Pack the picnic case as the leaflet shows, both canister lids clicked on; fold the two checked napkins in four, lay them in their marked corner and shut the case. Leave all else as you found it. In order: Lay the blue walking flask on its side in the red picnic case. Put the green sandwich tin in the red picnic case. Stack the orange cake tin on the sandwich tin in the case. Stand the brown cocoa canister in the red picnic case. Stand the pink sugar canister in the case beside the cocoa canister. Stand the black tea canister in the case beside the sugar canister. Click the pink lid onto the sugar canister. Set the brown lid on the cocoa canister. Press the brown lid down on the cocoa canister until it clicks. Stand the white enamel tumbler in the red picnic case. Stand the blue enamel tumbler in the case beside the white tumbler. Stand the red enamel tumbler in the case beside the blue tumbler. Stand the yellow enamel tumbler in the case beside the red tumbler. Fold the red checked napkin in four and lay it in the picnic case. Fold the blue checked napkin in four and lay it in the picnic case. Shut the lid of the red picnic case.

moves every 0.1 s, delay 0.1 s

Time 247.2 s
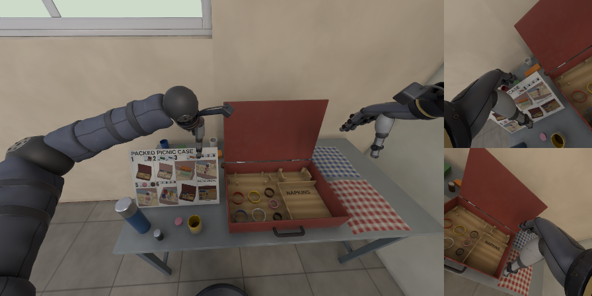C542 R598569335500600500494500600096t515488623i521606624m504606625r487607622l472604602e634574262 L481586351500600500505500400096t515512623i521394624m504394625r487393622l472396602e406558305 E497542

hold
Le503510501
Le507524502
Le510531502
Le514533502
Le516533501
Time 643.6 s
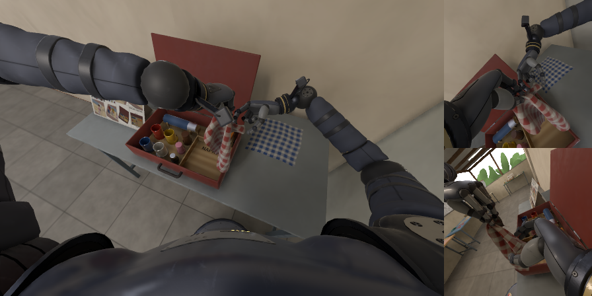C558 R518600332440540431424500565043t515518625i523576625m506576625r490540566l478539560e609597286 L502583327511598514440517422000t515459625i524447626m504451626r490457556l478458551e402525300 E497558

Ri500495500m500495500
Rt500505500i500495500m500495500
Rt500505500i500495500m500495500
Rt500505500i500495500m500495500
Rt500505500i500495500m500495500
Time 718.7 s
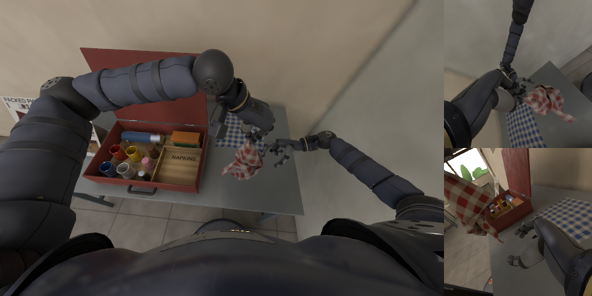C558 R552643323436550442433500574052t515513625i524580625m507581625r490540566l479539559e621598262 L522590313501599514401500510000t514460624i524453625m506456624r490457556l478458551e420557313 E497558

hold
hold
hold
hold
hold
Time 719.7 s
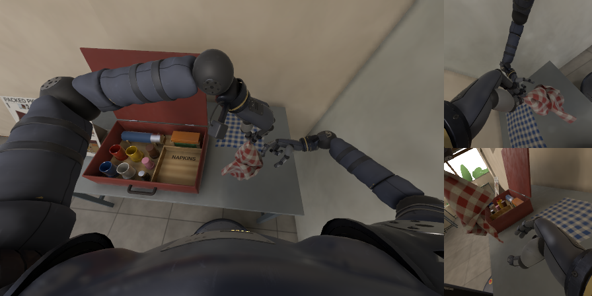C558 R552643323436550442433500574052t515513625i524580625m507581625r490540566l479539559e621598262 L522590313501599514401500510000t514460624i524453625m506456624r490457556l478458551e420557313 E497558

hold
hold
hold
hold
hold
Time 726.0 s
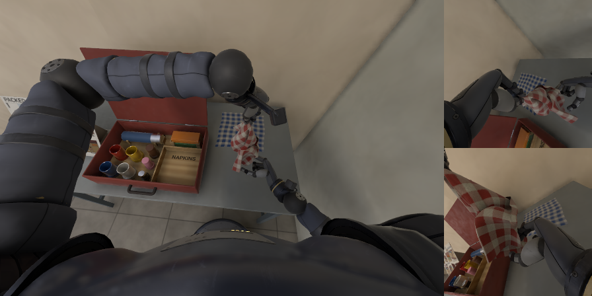C558 R524641317407524529530500595030t515524624i523568625m507569625r490540566l479539560e604614215 L520587328490599510428500430000t514460624i525452625m506457623r490457556l478458551e427549315 E497558

Rt500504500i500495500m500496500
Rt500504500i500495500m500496500
Rt500504500i500495500m500496500
Rt500504500i500495500m500496500
Rt499504500i500495500m500496500
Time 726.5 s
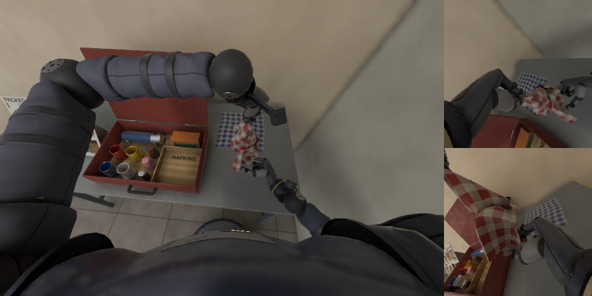C558 R524641317407524529530500595018t516529624i523561625m506564625r490540566l479539560e604614215 L520587328490599510428500430000t514460624i525452625m506457623r490457556l478458551e427549315 E497558

Rt499504500i500495500m500496500
Rt500504500i500495500m500496500
Rt500505500i500494500m500496500
Rt500505500i500494500m500496500
Rt500505500i500494499m500495500
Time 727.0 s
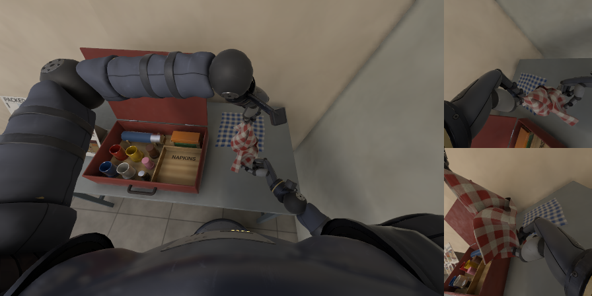C558 R524641317407524529530500595003t515536624i524552626m506557625r490540566l479539560e604614215 L520587328490599510428500430000t514460624i525452625m506457623r490457556l478458551e427549315 E497558

Rt500505500i500495498m500495500
Rt500505500m500495500
Rt500506500m500495500
Rt501507499m500495500
Rt501508499m500495500
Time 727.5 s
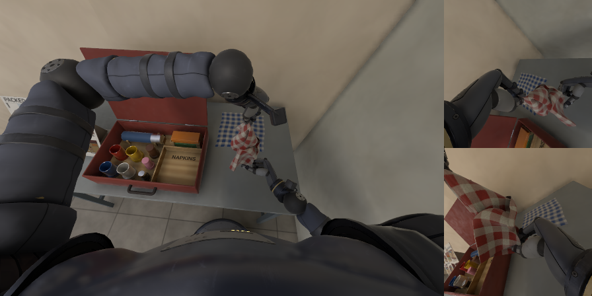C558 R524641317407524529530500595000t514540626i525549625m507551626r490540566l479539560e604614215 L520587328490599510428500430000t514460624i525452625m506457623r490457556l478458551e427549315 E497558

Rt501509497i498498500m499496498r500500499
Rt502519493i497493498m498491495r500500497l500500498
Rt503528488i496488495m498487492l501500497
Rt504529487i496486494m499486492r500500497
Rr500500497l501501497
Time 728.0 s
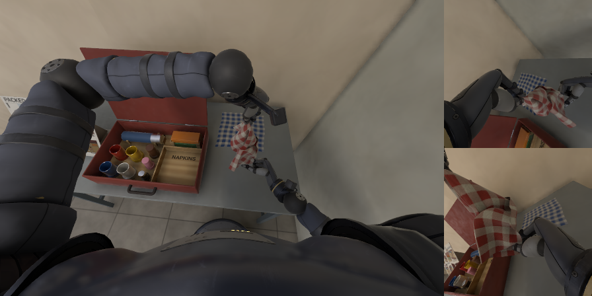C558 R524641317407524529530500595000t515542625i525550626m506549626r490540564l479539558e604614215 L520587328490599510428500430000t514460624i525452625m506457623r490457556l478458551e427549315 E497558

Rr500500497
Ri493490495r500500497l500500498
Rr500500497l500500498
Ri494489495l500500498
Rt505527488i497486494r500501497l500501498
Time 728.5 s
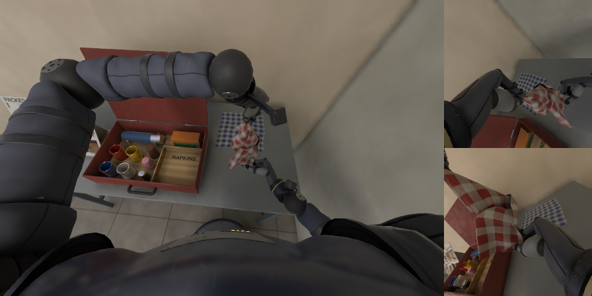C558 R524641317407524529530500595000t513544624i522550625m505550626r490540559l479540554e604614215 L520587328490599510428500430000t514460624i525452625m506457623r490457556l478458551e427549315 E497558

R501501500l500501498
R502503500
R504506499r499501499l500501499
R506509499i495487494l500501499
R508512499r499501499
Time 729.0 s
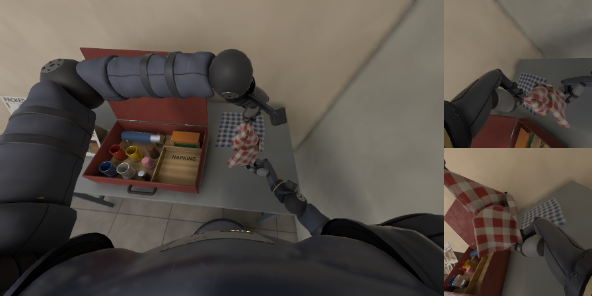C558 R525643316407524529530500595000t513544625i525549625m505550626r490542557l478541551e603614214 L520587328490599510428500430000t514460624i525452625m506457623r490457556l478458551e427549315 E497558

R510515499r500502499
R510516499
R510515499e493503495
R510514499 Le498497500
R509513499
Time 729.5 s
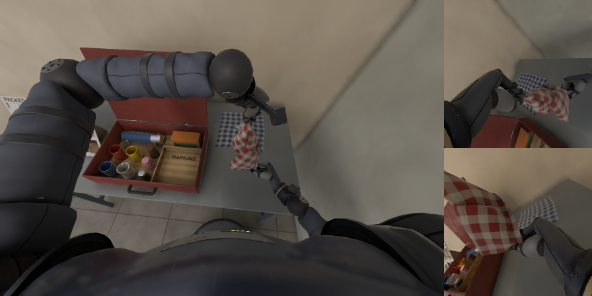C558 R531651316407524529530500595000t514544625i525549625m505550626r490543556l478542551e598616210 L521587328491599510428500430000t514460624i525452625m506457623r490457556l478458551e427549315 E497558

R507510499
R505507500
R503503500
R501501500
hold
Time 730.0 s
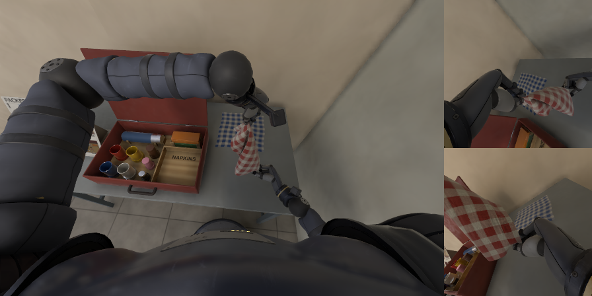C558 R533655316407524529530500595000t514544625i525549625m505550626r490543556l478542551e595617208 L520588328490599510428500430000t514460624i525452625m506457623r490457556l478458551e427549315 E497558

hold
hold
hold
R500502500
R500503500
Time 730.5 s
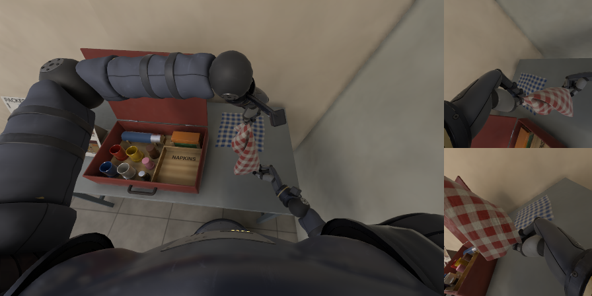C558 R533655316407524529530500595000t514544625i525549625m505550626r490543556l478542551e595617209 L520588328490599510428500430000t514460624i525452625m506457623r490457556l478458551e427549315 E497558

R501504499
R501504499
R501504499
R501504499
R501504499
